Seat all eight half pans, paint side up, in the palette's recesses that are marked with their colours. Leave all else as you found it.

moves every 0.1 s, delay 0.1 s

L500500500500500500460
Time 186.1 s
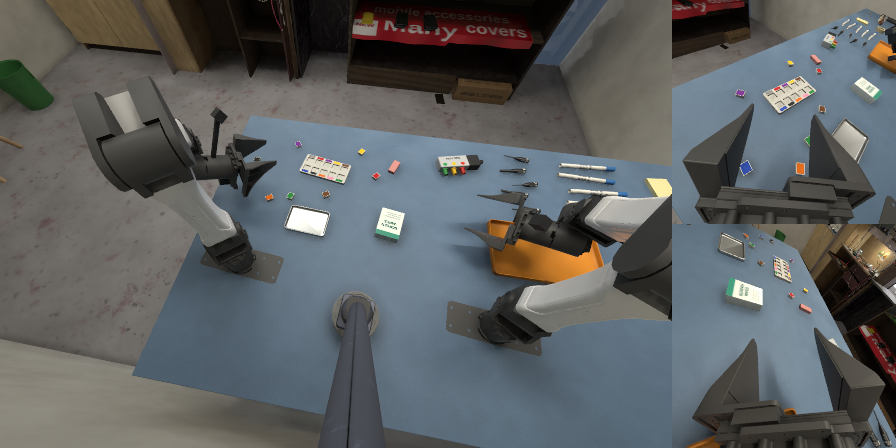C562 R573629330425532558527436572075 L452629374582540541546497411075

L499504499502505506460
L496509498506512514462
L492513500512521525500
L488516501517528533500
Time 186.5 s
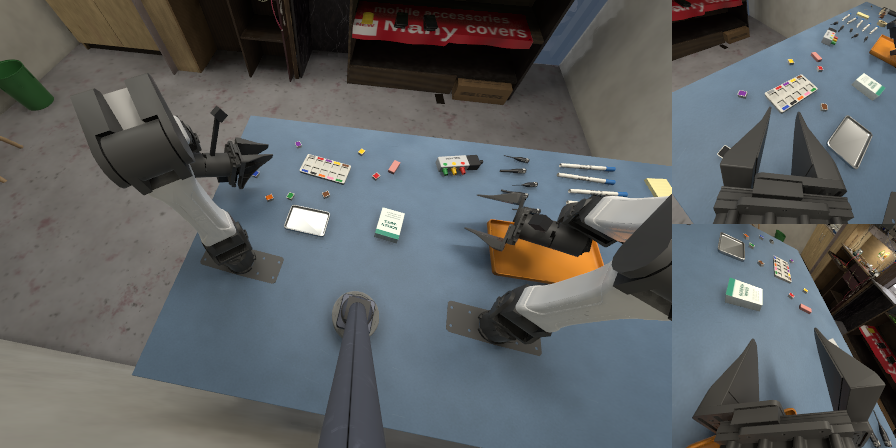C562 R573629330425532558527436572075 L452629375581543539543502410033

L485516501520534539500
L481516502522538542500
L480516502522540543500
L478516503522541543500
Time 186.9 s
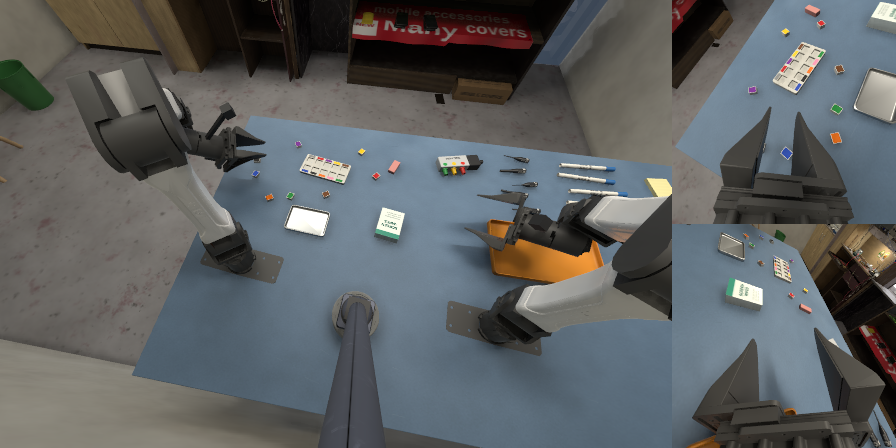C562 R573629330425532558527436572075 L447631380572563529511532406033

L477517505522541543500
L475517509523541544500
L473516513523542545500
L472514515523542546500
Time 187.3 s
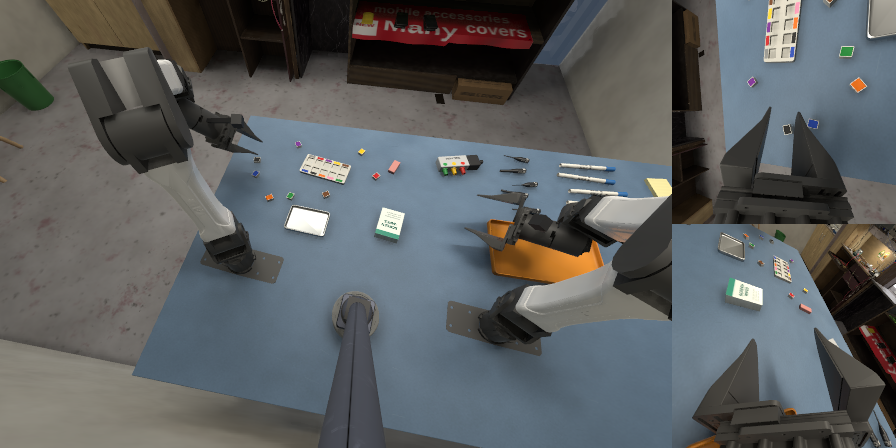C562 R573629330425532558527436572075 L443634383553581523462548421033

L471514517523542546500
L471514517522541546500
L472514518520539544500
L474513519518536542500
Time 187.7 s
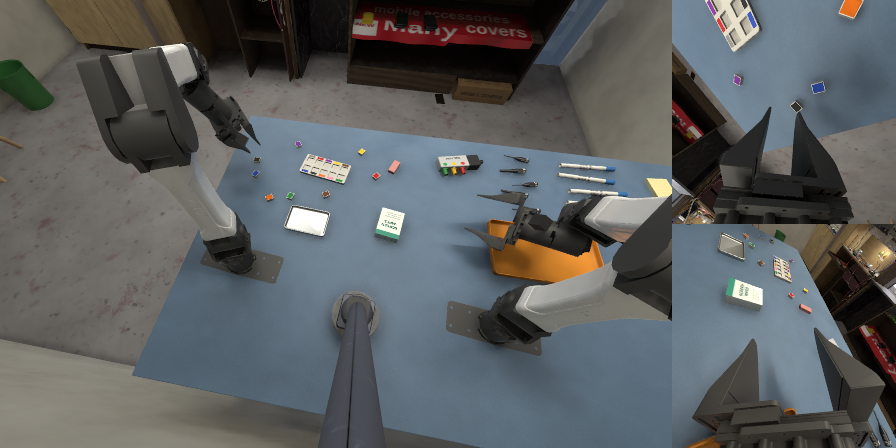C562 R573629330425532558527436572075 L439637387529592526419538454033

L478513517516532538500
L483512514513527533500
L487511512511521526500
L491509509508516519500
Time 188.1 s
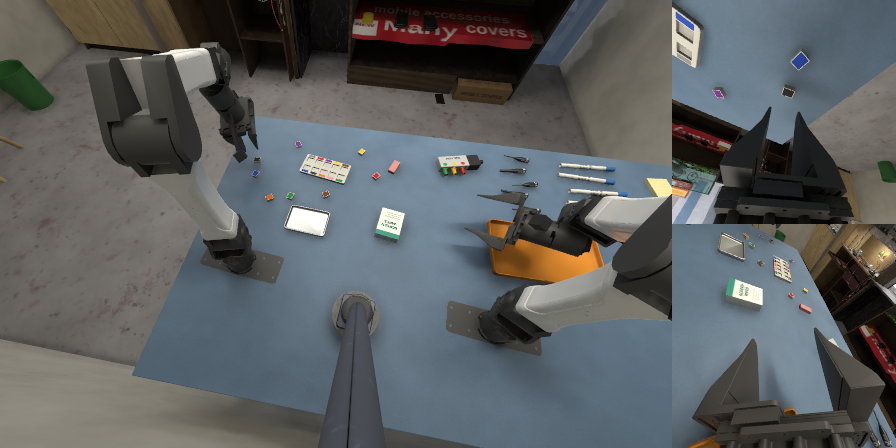C562 R573629330425532558527436572075 L436641390507594533402513486033

L494510507506510513500
L497511505503506507500
L498510503
L498507502501501502500
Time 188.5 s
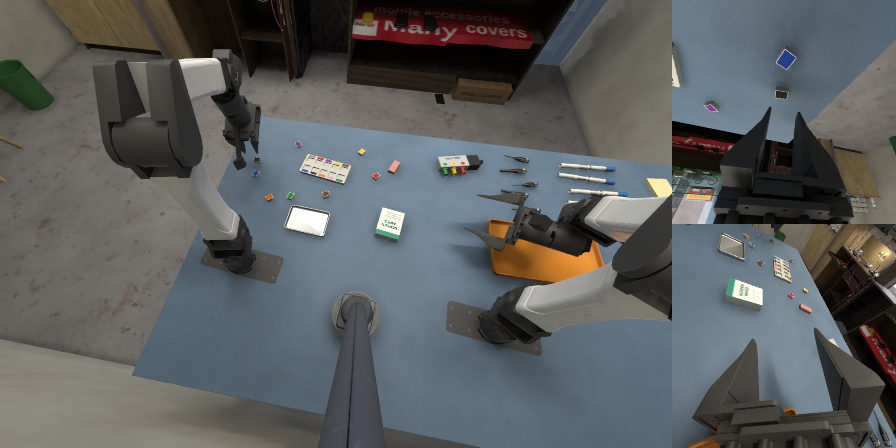C562 R573629330425532558527436572075 L435645390500593536400501497033

L498505501500501501500
hold
hold
hold
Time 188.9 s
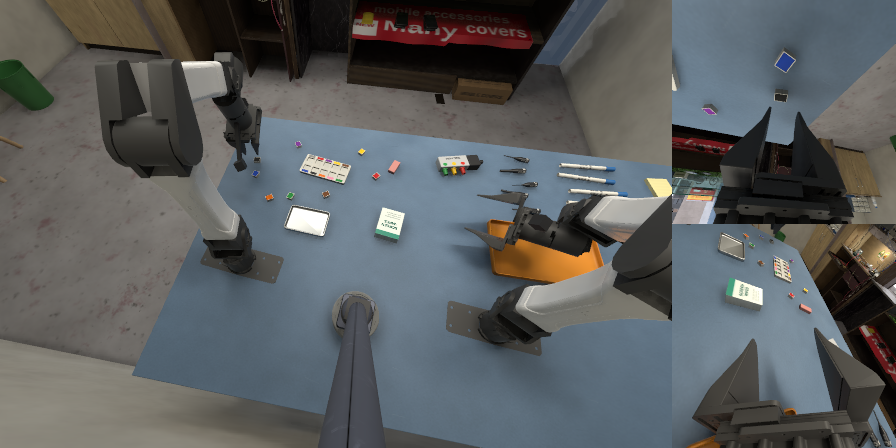C562 R573629330425532558527436572075 L435646390500593536400501497033

L500500502501500501500
L501499505503497500500
L502500509505493499500
L502506511506492499500
L502513512506492499500
L501518511
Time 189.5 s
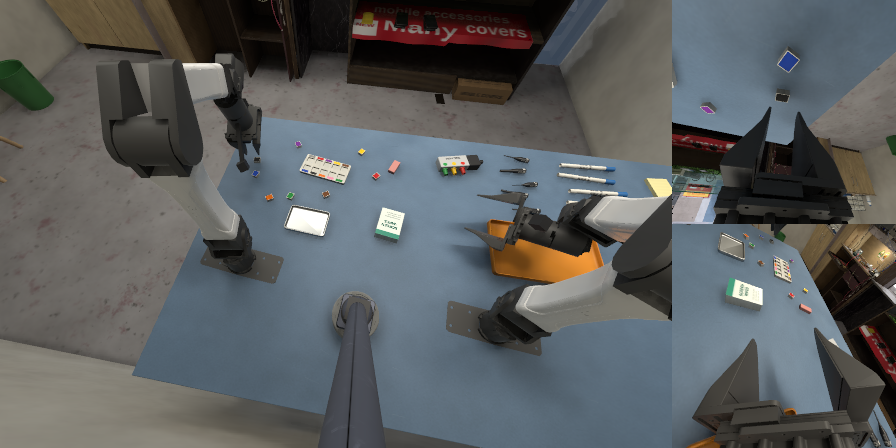C562 R573629330425532558527436572075 L435647391500593538400502494033

L501519508
L500516505502497500500
L500512502501498500500
L500508501
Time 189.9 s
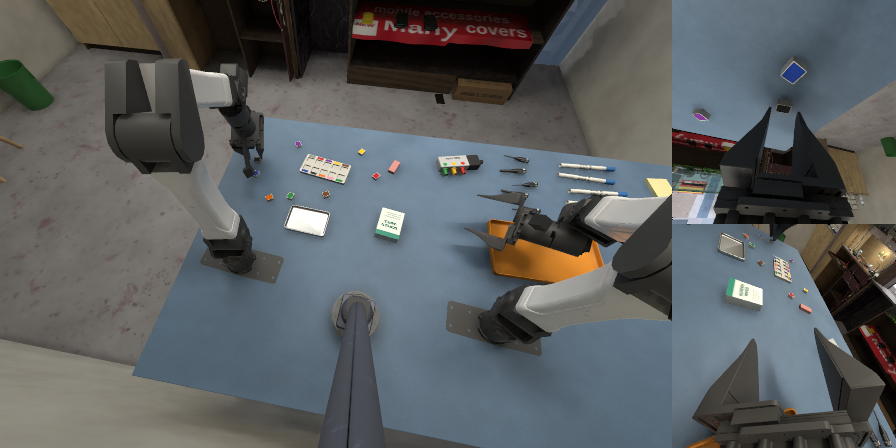C562 R573629330425532558527436572075 L436653392499592539400503491033

L500505501500499500500
hold
L499501502500499500483
hold
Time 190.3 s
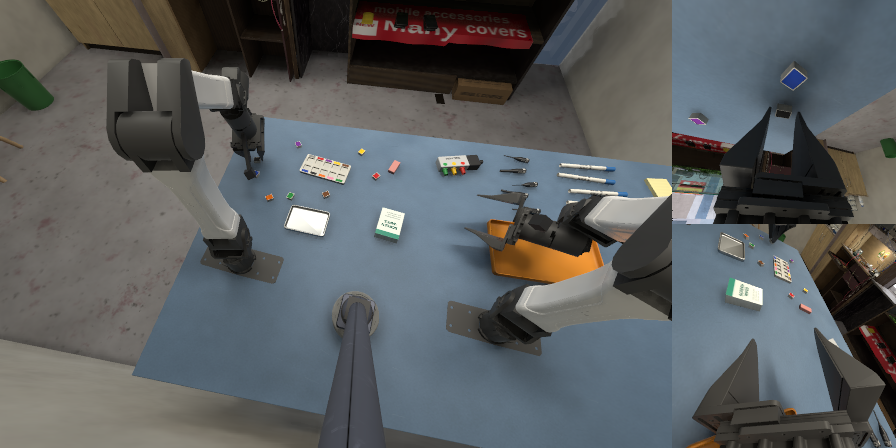C562 R573629330425532558527436572075 L436654391499592538401503490033

hold
hold
L500500502
L500500502501499500497
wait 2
L505488490495500502500
L513477479489501505500
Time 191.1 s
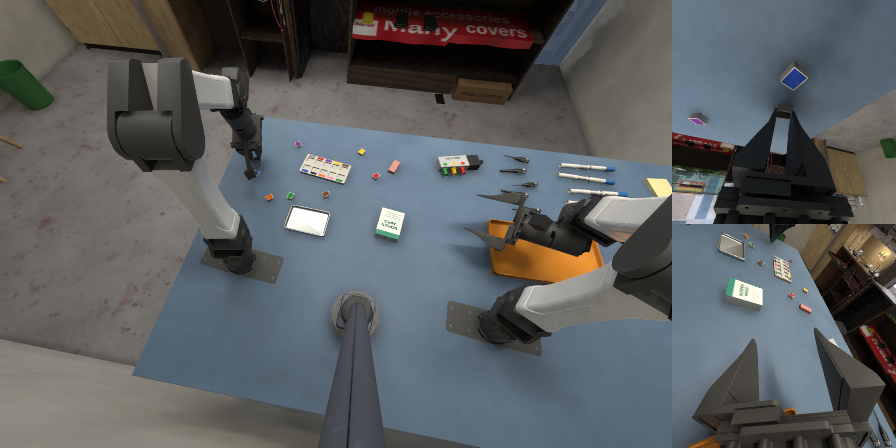C562 R573629330425532558527436572075 L436654392499592539401503490018

L531470473485505509500
L548472469481509514500
L560482467480513517500
L563491469480515518500
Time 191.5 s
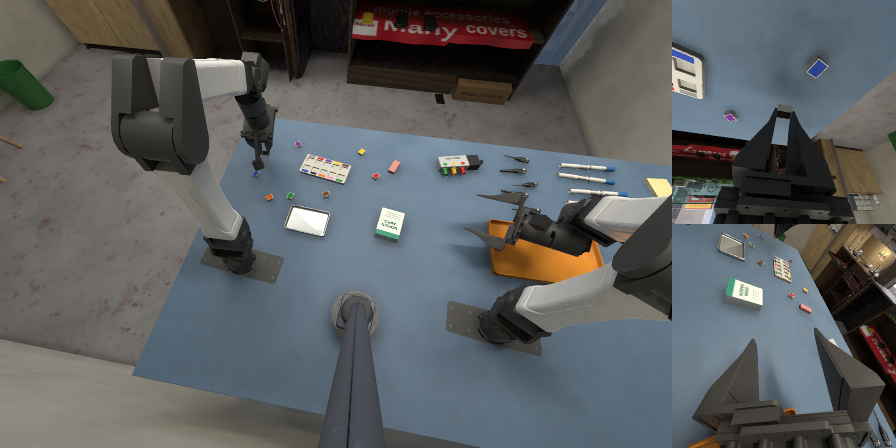C562 R573629330425532558527436572075 L448645389496595532400496500018

L561499472483515518500
L556504477487513517500
L550509482491511514500
L543513487494508511500
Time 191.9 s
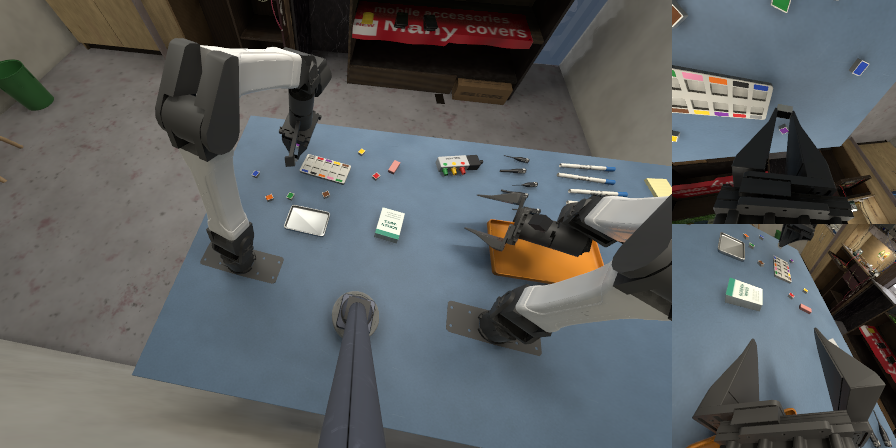C562 R573629330425532558527436572075 L470645383487597520404483521018

L532516493497504507500
L523516498499502503500
L512512501
L506506502501500501500
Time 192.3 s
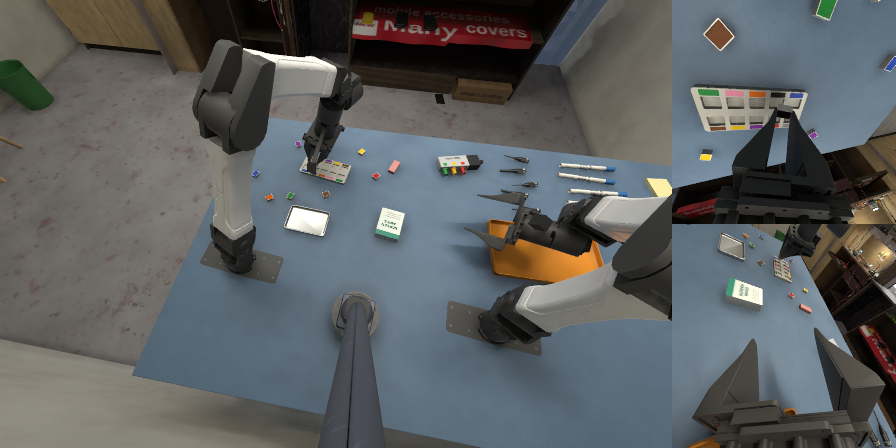C562 R573629330425532558527436572075 L481650380482597516407478529018

hold
hold
L500501502
hold
hold
